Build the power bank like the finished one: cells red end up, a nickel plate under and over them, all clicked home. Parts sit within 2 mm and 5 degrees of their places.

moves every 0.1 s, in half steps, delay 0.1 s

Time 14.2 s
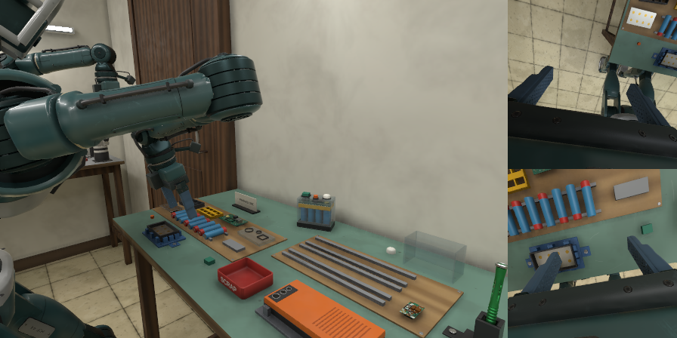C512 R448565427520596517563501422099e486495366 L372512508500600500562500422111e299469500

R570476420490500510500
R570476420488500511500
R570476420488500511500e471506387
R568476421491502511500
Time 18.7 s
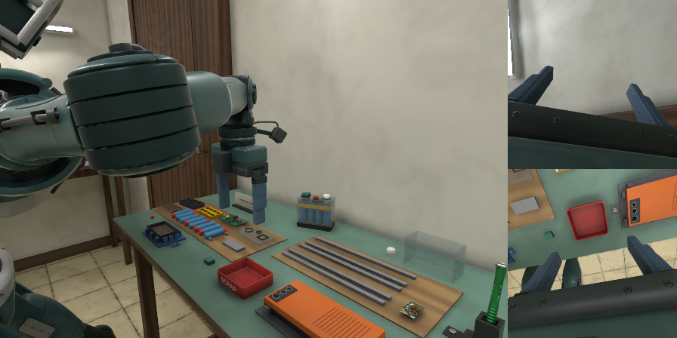C512 R486552384500600500563500422099e472502310 L436483502597479485526568569111e310512518

L522504374605548472500
L512534376605548474500
L503562387604548479500
Re500502500 L498584403602550482500e555474511
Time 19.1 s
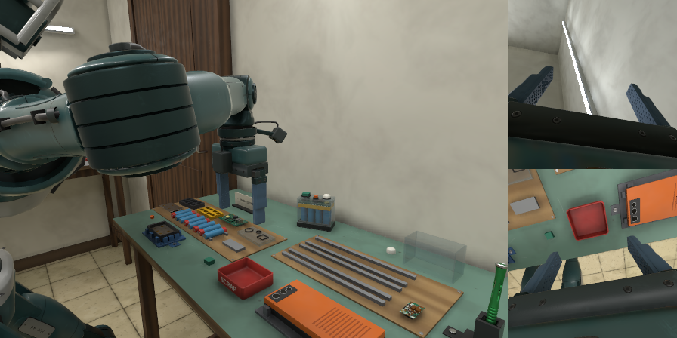C512 R486552384500600500563500422099e472502310 L439487479582487444557506582111e320511521

L491598426599550485500e555472508
L486608450594550488500e553468504
L482614475590548493500
L480612499588546499500
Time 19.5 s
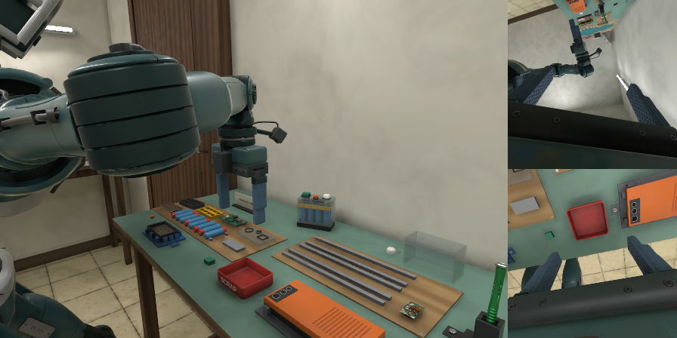C512 R486552384500600500563500422099e472502310 L437509465557529423578451540111e332505523

L478604521582544504500
L477594541576542507500e542466495
L476582555572540509500e536462493
L477566564567536513500
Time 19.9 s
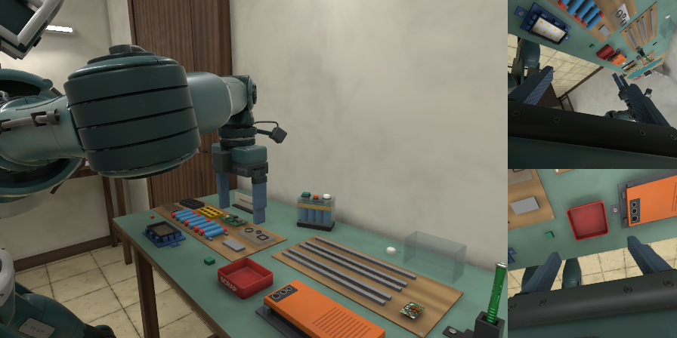C512 R486552384500600500563500422099e472502310 L432530471533572439582446481111e341499523

L478552569560530515500
L479536571554526515500
L482526567549524516500
L484516561543520514500
